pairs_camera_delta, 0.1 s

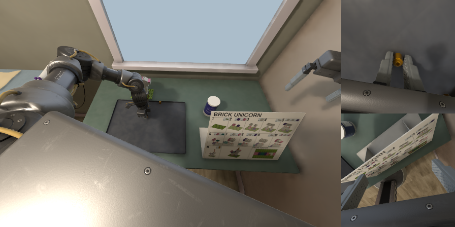R 456 -71 407, 0 52 85, 92 33 -20, 110. L -164 16 829, 0 52 85, 11 -85 52, 19. Head 23 58. Camera 737, 0 -52 -85

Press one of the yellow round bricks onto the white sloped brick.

L: position x=+0 y=+0 z=+0 grip=-8
